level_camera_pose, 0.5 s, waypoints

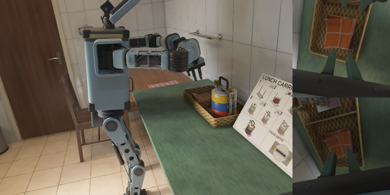R 273 445 1391, 21 97 10, -96 23 -18, 24. L 252 443 1505, 28 94 -18, -95 25 -17, 24. Base. Camera 1482, -4 36 93, 99 11 0
R568611598521597510404523482024 L563611626528594482405525483024 B500500500

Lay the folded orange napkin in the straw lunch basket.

R568609598521597510404522482024 L563609626527595482405524483024
